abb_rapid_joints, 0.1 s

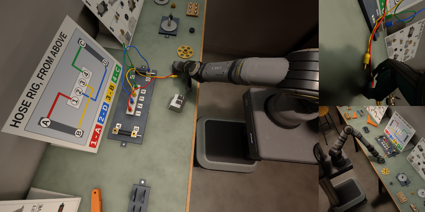R joints -24 47 -42 114 -75 13 90, 462 -214 821, -26 -46 -85, 87 -49 0, 7, tips 15 25 91, 15 52 92, 5 36 62. Torso joints 532. Base. Camera 538 267 1476, 2 -38 -92, -100 -9 1
MoveAbsJ [-24.1,46.6,-42.0,114.4,-75.1,12.5,89.6], vmax, fine, tool0;
g_MoveTo 6.8;
Set_thumb [14.5,24.8,90.6];
Set_index [14.8,52.0,91.6];
Set_middle [5.4,36.3,62.2];
Set_torso [532.0];
Set_base [0.0,0.0,0.0];

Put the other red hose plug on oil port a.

g_MoveTo 2.4;
Set_thumb [14.5,27.3,90.6];
Set_index [15.4,47.0,91.6];
Set_middle [5.4,36.3,62.3];
